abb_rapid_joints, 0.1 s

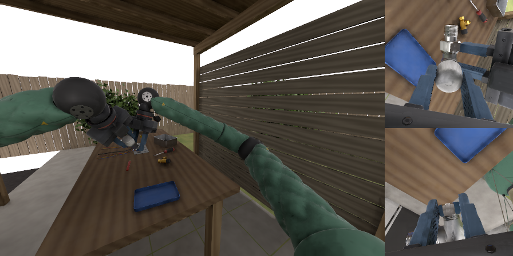R joints 94 29 -64 101 -71 102 109, 705 -3 267, -10 28 -95, -54 -82 -18, 27. L joints 100 39 -65 128 -108 90 128, 645 26 320, 67 -30 -68, 39 -65 66, 33. Torso joints 498. Camera 150 -33 461, 91 -35 -22, -36 -93 0
T_ROB_R: MoveAbsJ [93.8,29.5,-64.3,100.6,-71.1,101.7,109.5], vmax, fine, tool0;
T_ROB_R: g_MoveTo 27.0;
T_ROB_L: MoveAbsJ [99.7,38.7,-64.6,127.9,-107.8,90.2,127.7], vmax, fine, tool0;
T_ROB_L: g_MoveTo 33.0;
Set_torso [498.0];

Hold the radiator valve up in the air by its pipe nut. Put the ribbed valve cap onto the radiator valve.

T_ROB_R: MoveAbsJ [93.8,29.5,-64.2,100.5,-71.0,101.6,109.5], vmax, fine, tool0;
T_ROB_R: g_MoveTo 0.1;
T_ROB_L: MoveAbsJ [99.6,38.7,-64.7,127.9,-107.9,90.1,127.6], vmax, fine, tool0;
T_ROB_L: g_MoveTo 0.4;
